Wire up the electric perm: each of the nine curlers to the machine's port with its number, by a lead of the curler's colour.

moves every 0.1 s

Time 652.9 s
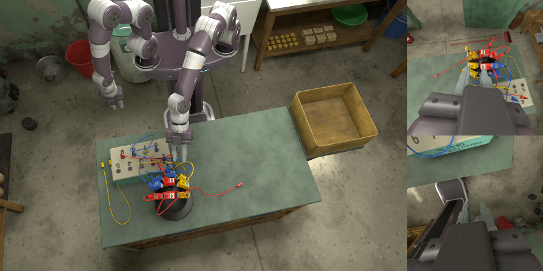C566 R401803425500600500402500478026e419682449 L483766347498579438401506512026e507694441

L550498521513507496500
L551511514512507497500
L550521508510507498500
L549530504508508500500
L546535502506507501517
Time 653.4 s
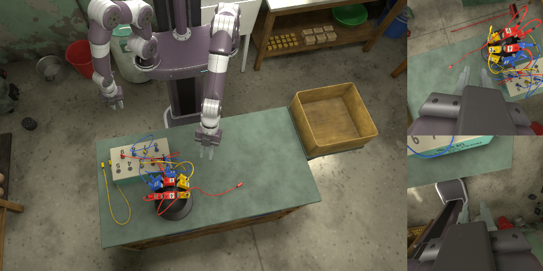C566 R401803425500600500402500478026e419682449 L509777352492588454404506527026e520689439

L544539500504507502500
L541542498503507502500
L539546497502506502500
L538550496500506502500
L537553495499506502500
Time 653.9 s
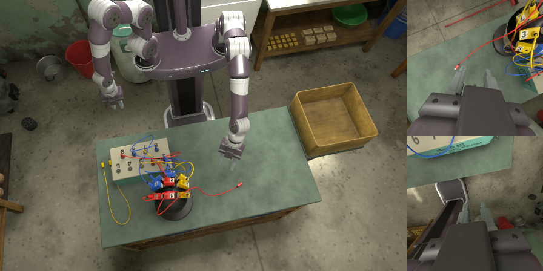C566 R401803425500600500402500478026e419682449 L528799351484590459407500537043e534704429

L535556494498505503500
L532558494497504503500
L530559495496504502500
L527560495495504501500
L522558495495503501500
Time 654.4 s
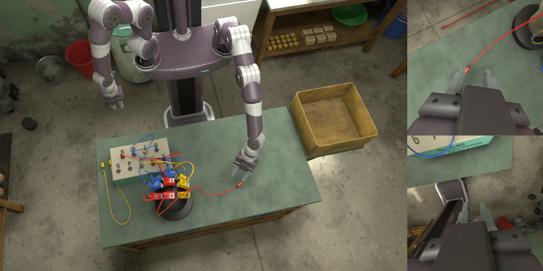C566 R401803425500600500402500478026e419682449 L546835347476587457411498545043e547733422

L517554496496502500500
L511544497497501500500
L506535498
L502521499
L500508500
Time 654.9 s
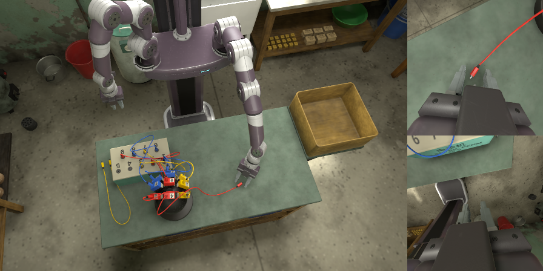C566 R401803425500600500402500478026e419682449 L551854346475586455412498547043e551757422

hold
L499499500
hold
hold
L499500500499500500492
